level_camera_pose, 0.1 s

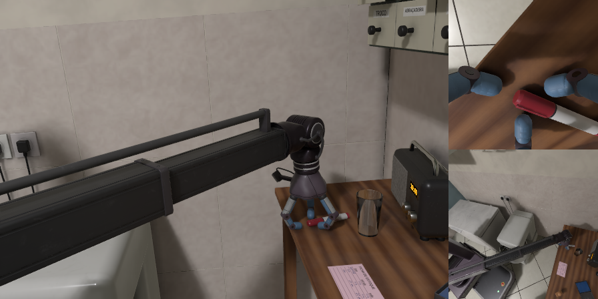R 180 486 876, 7 100 5, 96 -8 28, 44, tips 0 -30 133, 26 15 132, -26 15 132. Camera 488, -2 30 95, 100 7 0
R545621469507600505596492528044t500500500i500500500m500500500

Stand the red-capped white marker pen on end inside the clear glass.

R545621469507600505596492528038t500507499i496498500m503497500
